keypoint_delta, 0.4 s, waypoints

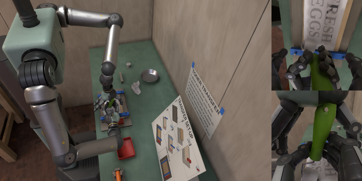R -185 987 773, -19 -5 98, 98 0 19, 7, tips 0 -14 145, 23 12 146, 0 11 147, -23 11 147. L -182 999 772, -1 100 -1, 97 1 24, 120, tips 0 69 144, 23 -101 131, 0 -68 147, -23 -102 129. Base. Camera 1108, -2 74 67, 100 2 0

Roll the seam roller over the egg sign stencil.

R500501505508500501494500499t500506498i500495499m500500500r500500500 L497504514504500501495500499t500500501i500498499m500501500r500500500 B500500500
